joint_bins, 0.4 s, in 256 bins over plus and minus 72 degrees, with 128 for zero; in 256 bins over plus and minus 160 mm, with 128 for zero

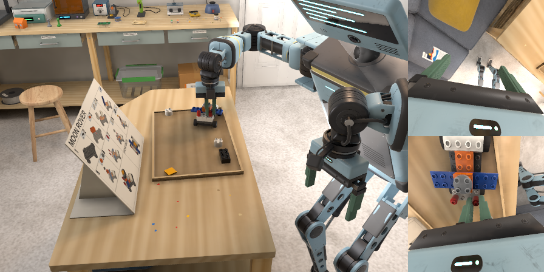R joints 112 90 -86 120 -91 88 -34, 381 -455 902, 0 1 -100, -90 44 0, 14. L joints -16 134 56 99 120 -88 43, 497 283 1080, 0 0 -100, 0 -100 0, 110. Torso joints 388. Camera 1013 703 1628, -39 -75 -54, -88 47 -2

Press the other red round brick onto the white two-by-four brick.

128 128 128 128 128 127 128 1 128 128 128 128 128 128 128 255 128
